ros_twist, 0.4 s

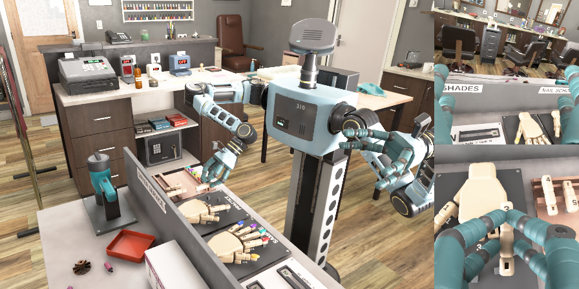R 458 -84 99, 70 -14 -70, -19 -98 1, 0, tips 19 -8 130, 19 6 130, -19 14 131, -19 -14 131. L 423 431 393, 92 -40 -7, -37 -90 24, 112, tips 19 66 131, 19 -66 131, -19 -66 131, -19 66 131. Base. Camera 1051 706 704, -57 -71 -42, -78 62 1

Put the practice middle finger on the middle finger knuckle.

right_twist: {linear: {x: -0.018, y: 0.093, z: -0.058}, angular: {x: 0.00, y: 0.00, z: -0.01}}
right_gripper: {position: 0.000}
right_thumb: {thumb_x: 0.000, thumb_y: 0.000, thumb_z: 0.000}
right_index: {index_x: 0.000, index_y: 0.000, index_z: 0.000}
right_middle: {middle_x: 0.000, middle_y: 0.000, middle_z: 0.000}
right_ring: {ring_x: 0.000, ring_y: 0.000, ring_z: 0.000}
left_twist: {linear: {x: 0.000, y: 0.001, z: 0.000}, angular: {x: 0.00, y: 0.00, z: 0.00}}
left_gripper: {position: 0.112}
left_thumb: {thumb_x: 0.000, thumb_y: 0.000, thumb_z: 0.000}
left_index: {index_x: 0.000, index_y: 0.000, index_z: 0.000}
left_middle: {middle_x: 0.000, middle_y: 0.000, middle_z: 0.000}
left_ring: {ring_x: 0.000, ring_y: 0.000, ring_z: 0.000}
cmd_vel: {linear: {x: 0.000, y: 0.000}, angular: {z: 0.000}}
